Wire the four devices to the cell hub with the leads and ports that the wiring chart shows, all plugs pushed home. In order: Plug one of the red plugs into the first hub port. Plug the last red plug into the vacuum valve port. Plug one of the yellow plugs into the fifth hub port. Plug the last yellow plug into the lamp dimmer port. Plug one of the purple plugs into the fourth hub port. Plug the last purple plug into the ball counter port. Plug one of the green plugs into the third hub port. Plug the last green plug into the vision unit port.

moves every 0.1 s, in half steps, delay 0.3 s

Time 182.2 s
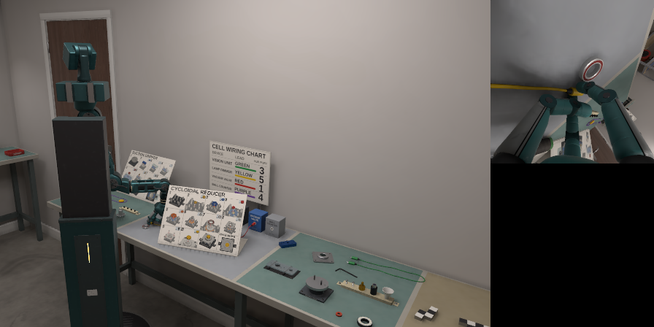C516 R378731749443581515422441519017t500522625i514508656m489506655e336663725

hold
hold
Rm511494492
Rm512493492
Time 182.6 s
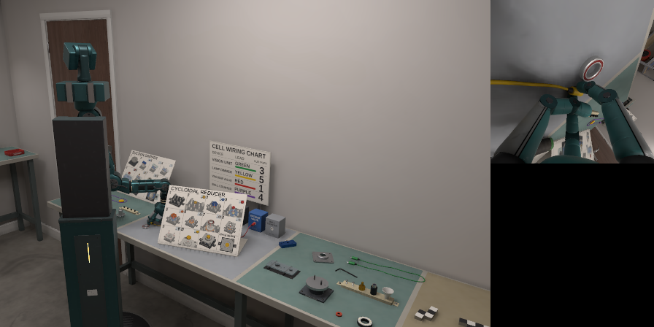C516 R378731749443581515422441520017t500522625i515508656m490505653e336663725

R497506497
R497504497m513492493
Rm514492493
R497502497m514492494
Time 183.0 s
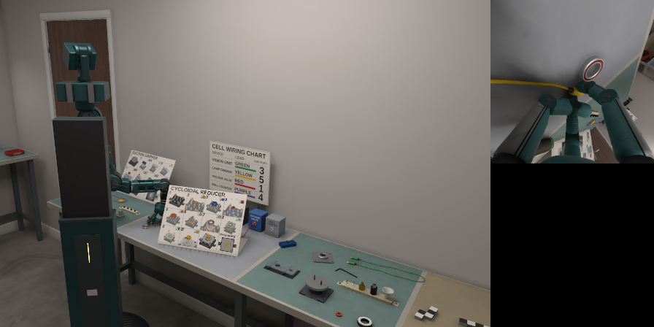C516 R378731749443581515422441520017t500522625i515509656m490506652e336663725

R497500497
R496498499
R496496499m513493492
R498494499
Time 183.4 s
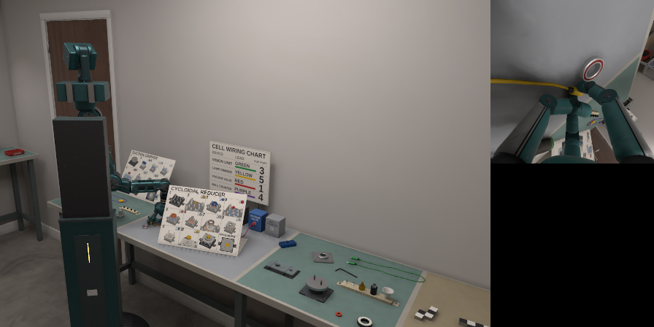C516 R378731749443581515422441520017t500522625i515509657m491505653e335663725

R498490499m508495493
R500484500m505497495
R488482508501504503500
R473484520500508504500
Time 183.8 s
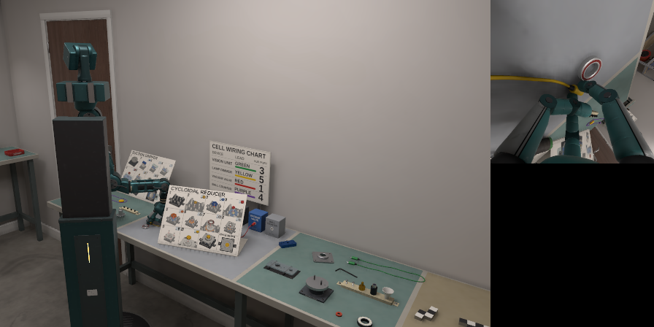C516 R378730749443581515422441520016t500522625i517510657m493504652e335664725

R461484528502516507500
R462478532503524510500
R478466530505534508500
R501456524506542507500
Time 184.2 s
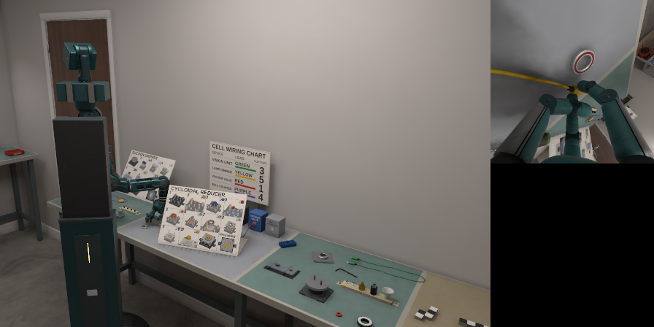C516 R374727752442580517424440523017t500522625i516509657m492505651e331664724

R535444514508550501500
R570436501510556497500
R567442498508550497500
R537460499506538502500
